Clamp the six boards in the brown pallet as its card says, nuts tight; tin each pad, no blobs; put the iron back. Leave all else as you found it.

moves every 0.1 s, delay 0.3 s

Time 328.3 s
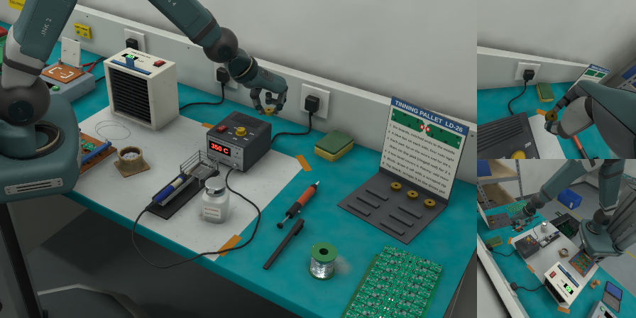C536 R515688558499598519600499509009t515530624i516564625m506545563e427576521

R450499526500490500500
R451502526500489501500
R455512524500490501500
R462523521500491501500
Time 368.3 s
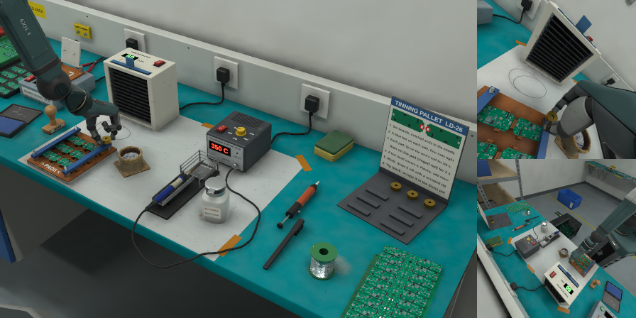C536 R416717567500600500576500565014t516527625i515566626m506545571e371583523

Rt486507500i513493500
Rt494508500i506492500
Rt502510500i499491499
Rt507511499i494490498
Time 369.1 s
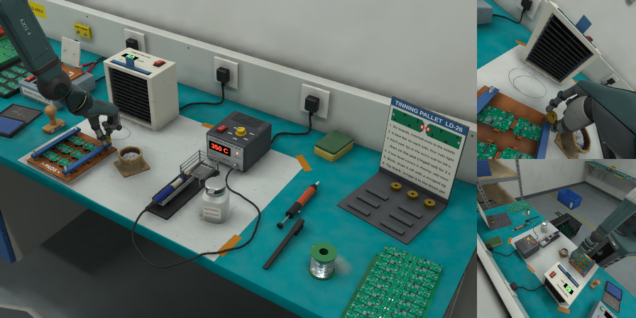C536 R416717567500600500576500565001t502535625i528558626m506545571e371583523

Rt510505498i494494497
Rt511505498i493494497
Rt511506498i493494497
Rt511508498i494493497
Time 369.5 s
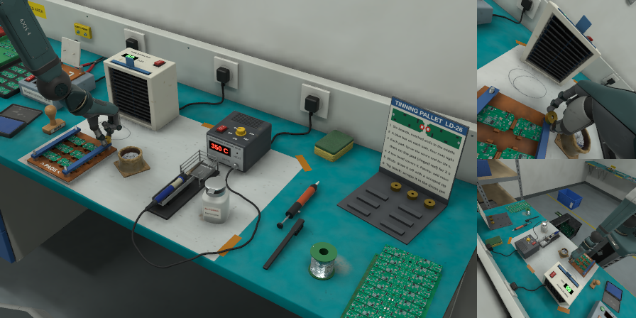C536 R416717567500600500576500565005t505533624i525560626m506545571e371583524

Rt510510498
Rt506500500i498500500
Rt504498500i499503500
Rt503496500i499504500
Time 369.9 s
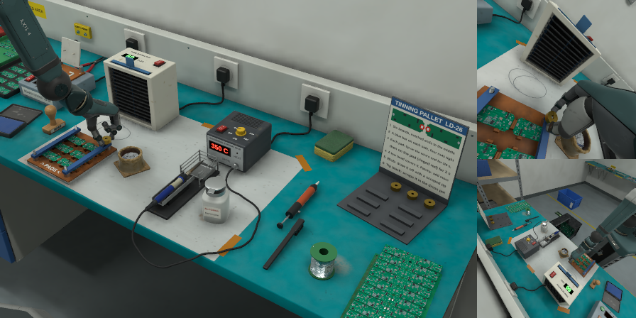C536 R416717567500600500576500565010t513529625i516563626m506545571e371583524

Rt500497500i501503500
Rt492499500i507501500
Rt486504500i513497500
Rt484507500i514494500
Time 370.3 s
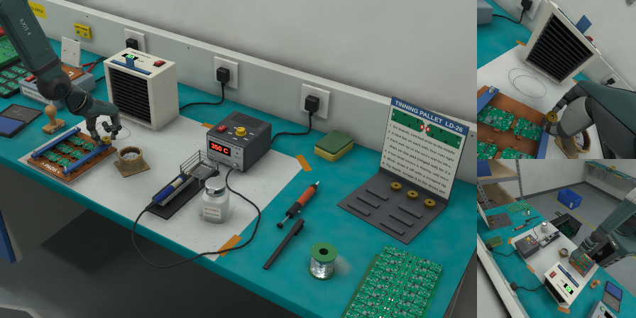C536 R416717567500600500576500565015t516525625i515566626m506545571e371583524

Rt491508499i509493499
Rt499509499i501492499
Rt506510499i496490498
Rt508510499i494490498
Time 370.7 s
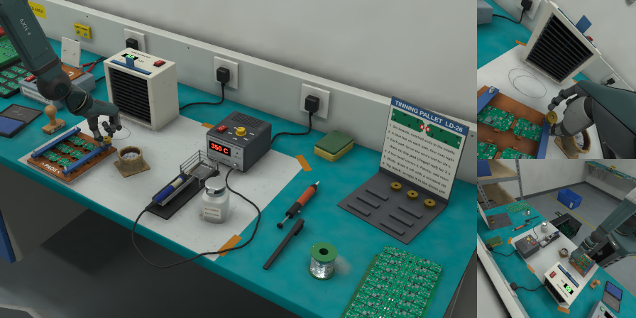C536 R416717567500600500576500565008t500530625i530562626m506545571e371583523

Rt508506500i495493498
Rt508505500
Rt509505499i495494497
Rt510505498i494494497
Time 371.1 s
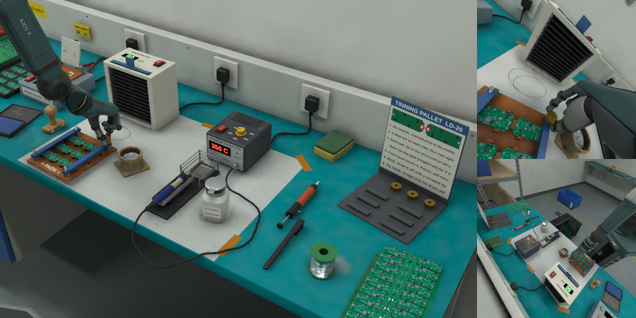C536 R416717567500600500576500565002t502535625i528558626m506545571e371582523

Rt511505498i493494497
Rt512506498i494493497
Rt512507498i495492497
Rt510509498i496491498
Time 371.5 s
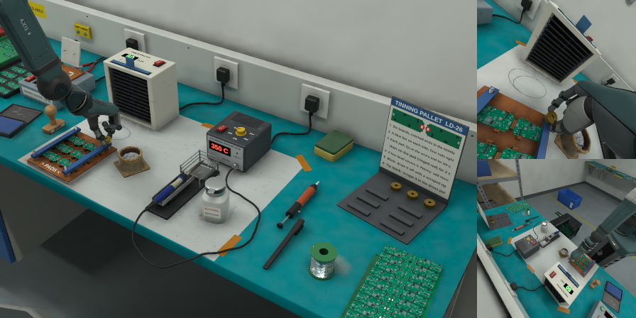C536 R416717567500600500576500565006t505532624i523561626m506545571e371583524

Rt508509498
Rt504499500i498501500
Rt503496500i499504500
Rt501495499i500504499
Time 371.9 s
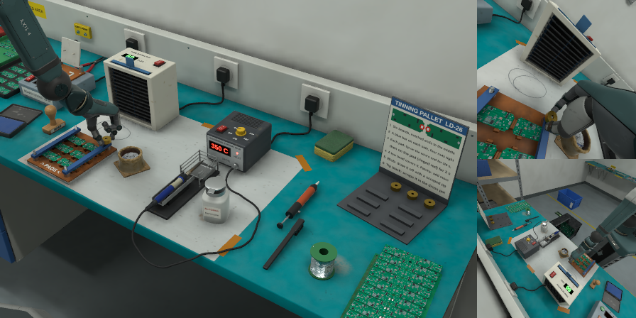C536 R416717567500600500576500565010t514529625i515563626m506545571e371583523

Rt495497499i504503499
Rt488501500i511499500
Rt484506500i514495500
Rt488508500i512492500
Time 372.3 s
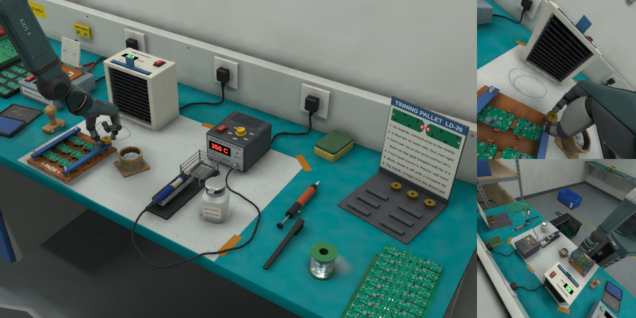C536 R416717567500600500576500565016t515525624i516566625m506545571e371583524

Rt496509500i505492500
Rt504510500i498491499
Rt507510499i494490497
Rt508506500i495493498
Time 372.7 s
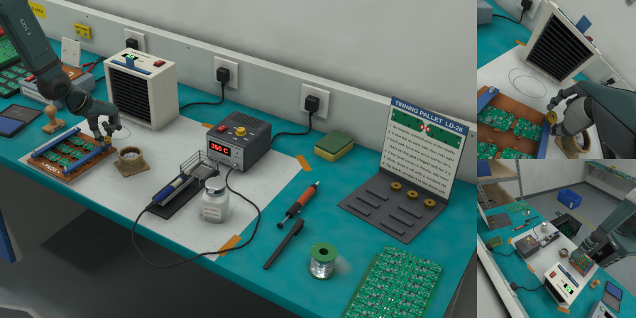C536 R416717567500600500576500565006t500532625i531560626m506545571e371583524

Ri495494498
Rt508504499i495495498
Rt509505498i494495497
Rt510505498i494494497
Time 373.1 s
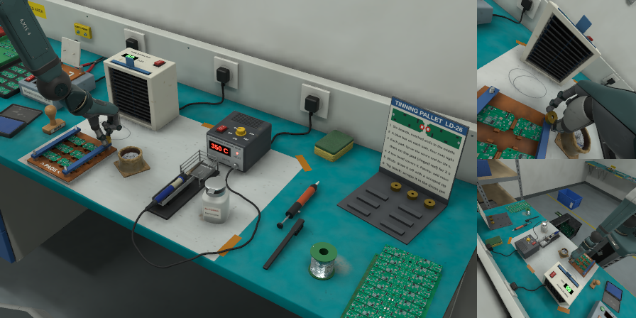C536 R416717567500600500576500565002t503535625i527558626m506545571e371583524

Rt511506498i494494497
Rt510507498i494493498
Rt510508497i495492497
hold
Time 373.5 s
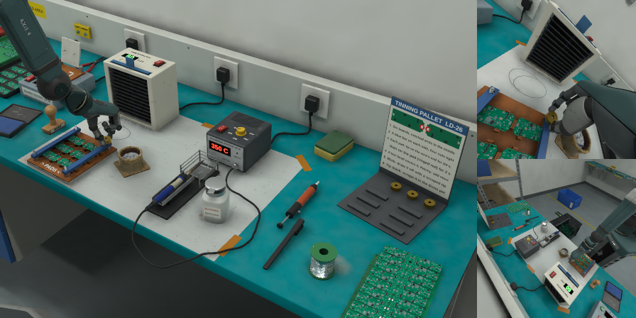C536 R416717567500600500576500565007t508531625i521561626m506545571e371583524

Rt505500500i498501500
Rt503497500i499504500
Rt502496500i499505500
Rt497497500i502504500
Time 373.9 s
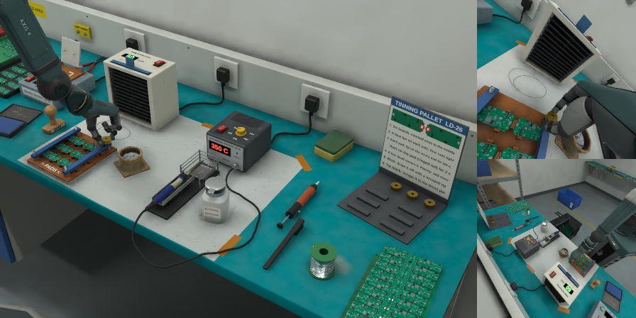C536 R416717567500600500576500565010t515529625i515563626m506545571e372583524

Rt490500500i508501500
Rt485504500i513496500
Rt486507500i514493500
Rt492508500i508492500
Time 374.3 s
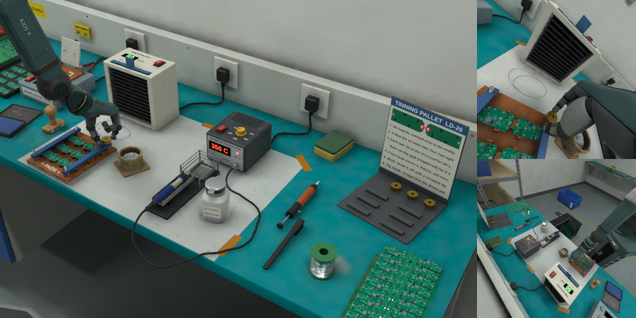C536 R416717567500600500576500565016t513525625i518567626m506545571e371583523

Rt500509500i500491499
Rt507511499i495490498
Rt508510498i494490497
Rt508505499i496494498
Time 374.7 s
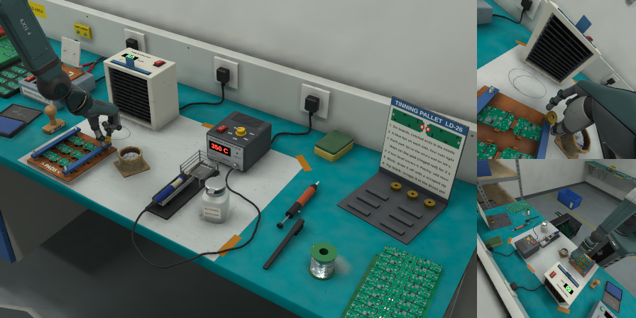C536 R416717567500600500576500565004t500533625i530559626m506545571e371583523

Rt508504499i495494497
Rt509504499i495495497
Rt510505499i494495498
Rt511505498i494494497
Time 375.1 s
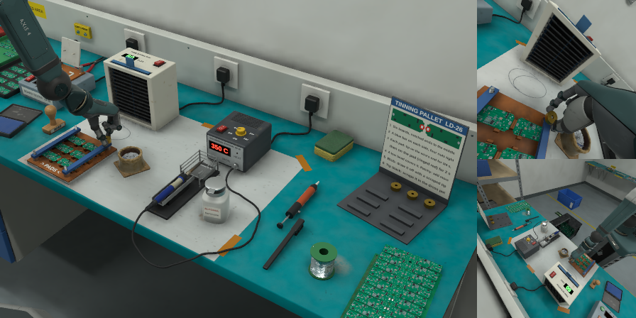C536 R416717567500600500576500565002t503535624i527558626m506545571e371583524

Rt512506498i494494498
Ri494493497
Rt510509498
hold
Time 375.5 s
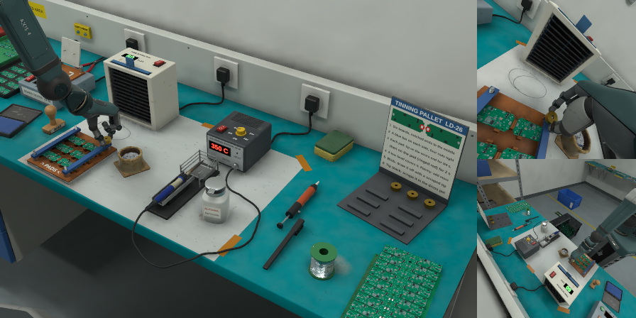C536 R416717567500600500576500565008t509530625i521562626m506545571e371583524

Rt504499500i498502500
Rt503496499i499505500
Rt500496500
Rt493498500i506502500
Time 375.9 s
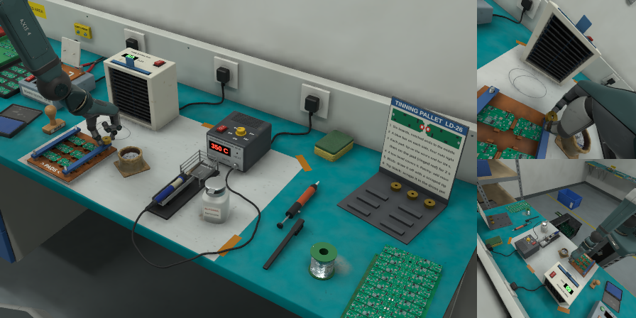C536 R416717567500600500576500565011t515529625i515563626m506545571e371583524

Rt487502500i512498500
Rt484507500i514494500
Rt489508500i510493500
Rt497509499i503492499
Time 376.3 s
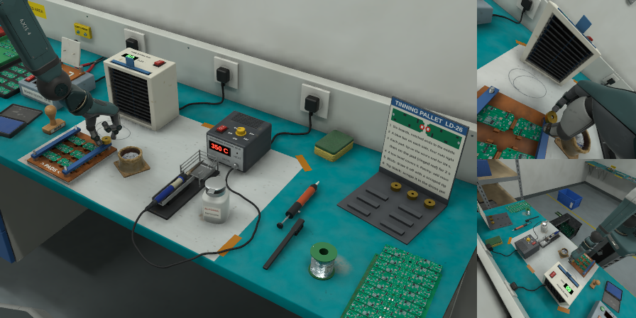C536 R416717567500600500576500565015t510525625i521567626m506545571e371583523

Rt505510499i497490498
Rt508510499i494490498
Rt508505500i495493498
Rt508505500
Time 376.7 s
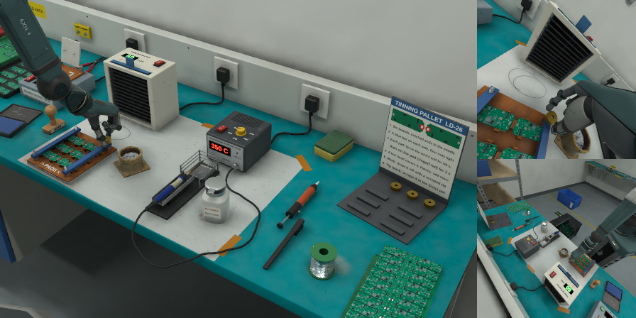C536 R416717567500600500576500565002t501535624i529558625m506545571e371583523

Rt508505499i495494497
Rt510505498i495494497
Rt511505498i494495497
Rt512506498i494494497
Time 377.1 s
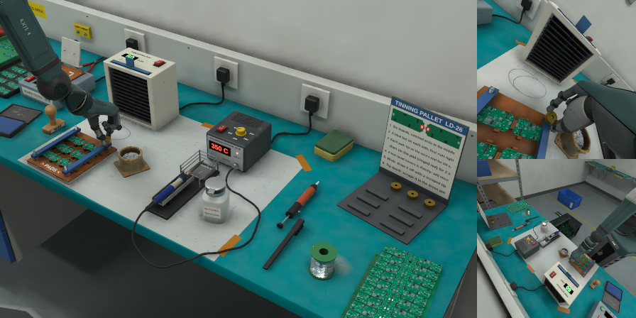C536 R416717567500600500576500565003t503534625i527558626m506545571e371582523

Rt511507498i493493498
Rt511509498
hold
Rt505500500i498501500
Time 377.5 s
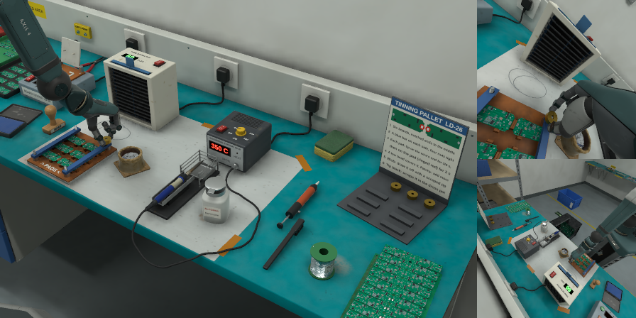C536 R416717567500600500576500565009t510530625i519562626m506545571e371583524

Rt504497500i499504500
Rt502496499
Rt497498499i503503499
Rt489501499i509500499
